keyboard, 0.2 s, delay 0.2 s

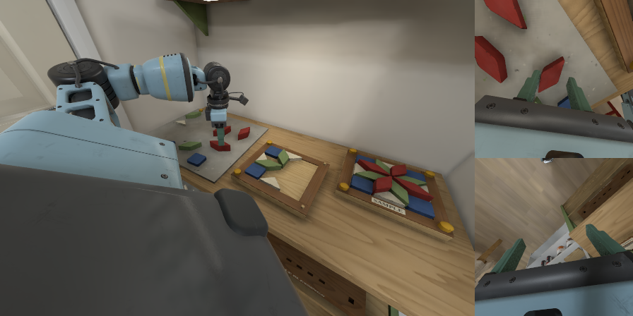R 293 141 -111, 0 100 0, -37 0 93, 110. L -59 320 516, 1 100 0, 4 0 -100, 49. Base. Head 68 39. Camera 1202, 0 63 78, 100 0 0

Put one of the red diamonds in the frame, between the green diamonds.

L> a1 w1
